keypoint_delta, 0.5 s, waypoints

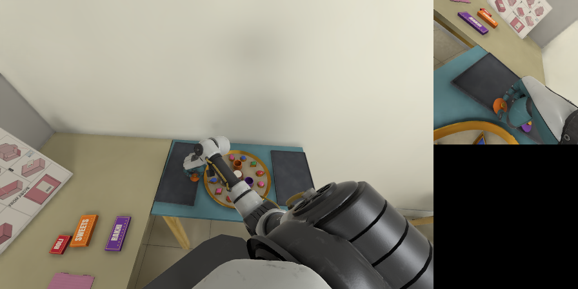R -101 737 436, 0 100 0, -100 0 7, 13, tips 15 27 124, 16 66 124, 6 43 73, -10 40 66, -22 39 59. Base. Head -36 50. Camera 1547, 0 77 64, 100 0 0

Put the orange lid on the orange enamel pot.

R500502500494500502506500501t500505501i500495501m500500501r500500500l500500500 B500500500
